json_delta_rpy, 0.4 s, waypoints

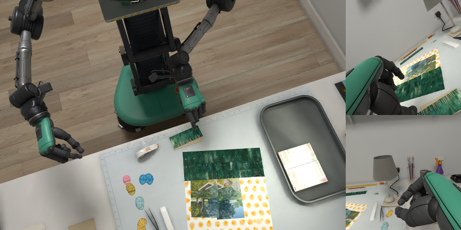R 503 -330 274, 51 59 -63, 86 -36 36, 0, tips 15 37 124, 17 56 126, 6 43 75, -10 40 66, -22 39 60. L 474 40 124, 51 -1 -86, -86 -1 -51, 38, tips 15 -11 124, 15 -83 125, 6 -44 74, -10 -41 66, -21 -39 59. Camera 738 -115 1048, -31 10 -94, 32 95 0

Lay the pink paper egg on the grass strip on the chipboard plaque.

{"right": {"position": {"x": 19.2, "y": 16.0, "z": -50.3}, "rotation": {"roll": -16.8, "pitch": 1.9, "yaw": 3.0}, "thumb": {"thumb_x": 0.1, "thumb_y": 0.0, "thumb_z": 0.0}, "middle": {"middle_x": 0.0, "middle_y": -0.1, "middle_z": 0.5}, "ring": {"ring_x": -0.1, "ring_y": -0.4, "ring_z": -0.7}, "little": {"little_x": 0.2, "little_y": 0.1, "little_z": 0.0}}, "left": {"position": {"x": 10.4, "y": 67.3, "z": 13.8}, "rotation": {"roll": 0.0, "pitch": -1.4, "yaw": -14.6}, "thumb": {"thumb_x": 0.1, "thumb_y": 0.0, "thumb_z": 0.0}, "index": {"index_x": 0.0, "index_y": -0.1, "index_z": 0.0}, "middle": {"middle_x": 0.0, "middle_y": 0.0, "middle_z": 0.1}, "ring": {"ring_x": 0.0, "ring_y": -0.1, "ring_z": 0.1}, "little": {"little_x": 0.3, "little_y": 0.1, "little_z": 0.0}}}
